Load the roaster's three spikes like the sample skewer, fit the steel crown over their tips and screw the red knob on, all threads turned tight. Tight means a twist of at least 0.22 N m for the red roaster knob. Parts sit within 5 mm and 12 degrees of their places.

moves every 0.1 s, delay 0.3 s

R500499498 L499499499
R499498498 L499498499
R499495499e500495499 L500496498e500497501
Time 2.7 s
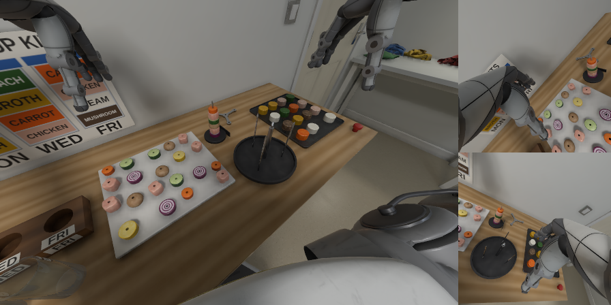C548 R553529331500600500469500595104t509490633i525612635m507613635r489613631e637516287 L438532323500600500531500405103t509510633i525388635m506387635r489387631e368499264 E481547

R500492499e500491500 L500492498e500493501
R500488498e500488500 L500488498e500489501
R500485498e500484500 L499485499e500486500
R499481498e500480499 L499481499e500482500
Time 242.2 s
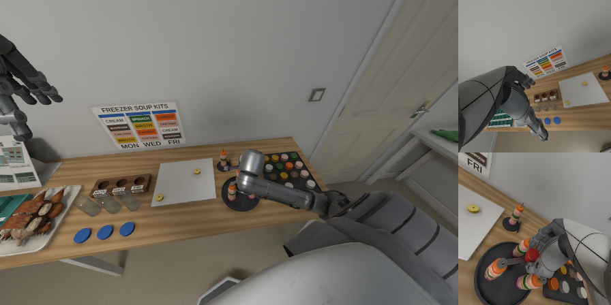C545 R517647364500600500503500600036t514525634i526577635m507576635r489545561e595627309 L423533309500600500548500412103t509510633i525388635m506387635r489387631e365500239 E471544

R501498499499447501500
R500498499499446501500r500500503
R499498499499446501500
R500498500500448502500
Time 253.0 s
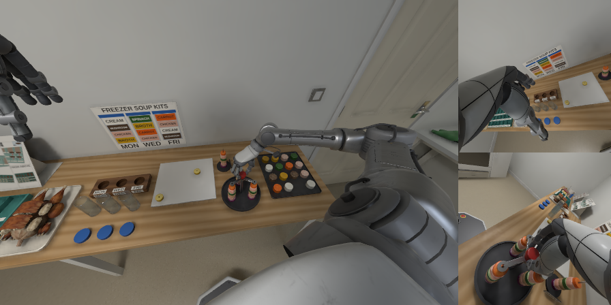C545 R517647363500600500404500472025t515530634i526571635m507571635r489545562e614575332 L423533309500600500548500412103t509510633i525388635m506387635r489387631e365500238 E471544

Rt502532488
Rt502532488
Rt502532488
Rt502532487m499483493
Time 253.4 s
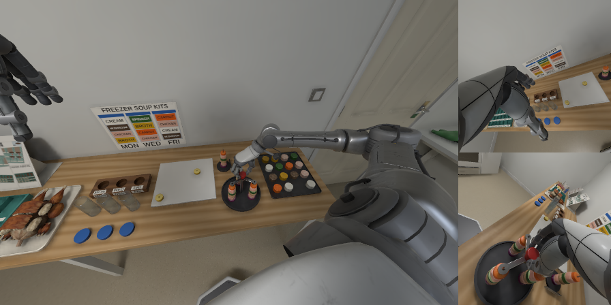C545 R517647363500600500403500476025t515530634i526571635m507571635r489547560e615574331 L423533309500600500548500412103t509510633i525388635m506387635r489387631e365500238 E471544

Rt502532488
Rt502532488
Rt502532488
Rt502532488
R499499498500505500500t502532488
R500499498500513500500t502532488
R500499498501521500500t502532488m500484494
R500499498501528500500t502532488
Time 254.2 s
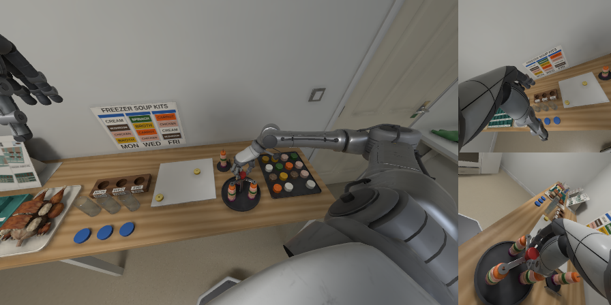C545 R517647363500600500403500476025t515530634i526571635m506571635r489547560e615574331 L423533309500600500548500412103t509510633i525388635m506387635r489387631e365500238 E471544

R500499498500532500500t502532488
R500499498500533501500t502532487
R500499498501533501500t502532487e504539477
R499499498501533500500t502532487
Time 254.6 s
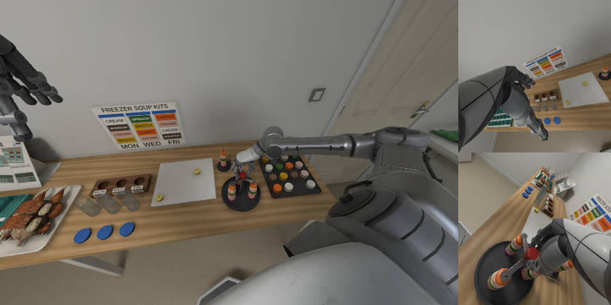C545 R517647363500600500400500504025t515530634i526571635m507571635r489547560e619575327 L423533309500600500548500412103t509510633i525388635m506387635r489387631e365500238 E471544

R499499498500533500500t502532487
R499499498500533500500t501532487
R499499498500533500500t501532487
R499499498500533499500t501532487
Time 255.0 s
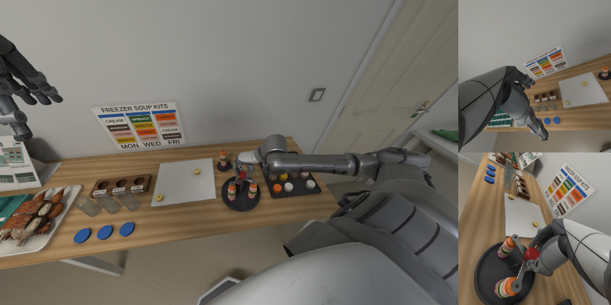C545 R517647363500600500413500550025t515530634i526571635m507571636r489547560e621588318 L423533309500600500548500412103t509510633i525388635m506387635r489387631e365500238 E471544

R499499498501530499500t501532487
R499499498501525499500t501532488
R499499498500517500500t501532488
Rt501532487
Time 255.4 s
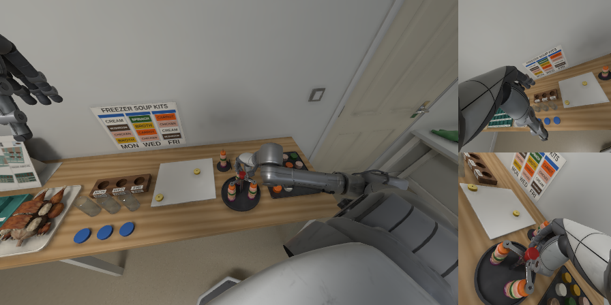C545 R517647363499600499446500584025t515530634i527571635m507571636r489547560e615606312 L423533309500600500548500412103t509510633i525388635m506387635r489387631e365500238 E471544

Rt501532487
R499499498500502499500t501532487
Rt501532487
R499499499500502500500t501532488
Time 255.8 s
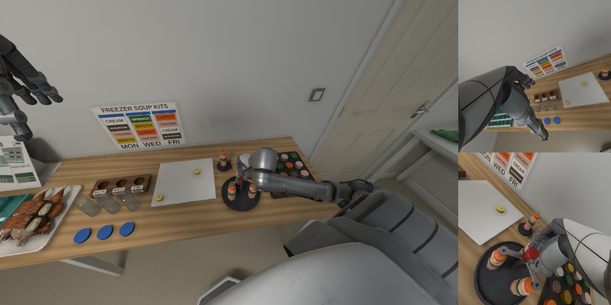C545 R517647363499600500467500594024t515530634i527571635m507571636r489547560e609614311 L423533309500600500548500412103t509510633i525388635m506387635r489387631e365500238 E471544

Rt501532488
Rt501530489m499485494
Rt500515496i498493498m500492497
Rt500499500i500501500m500499500
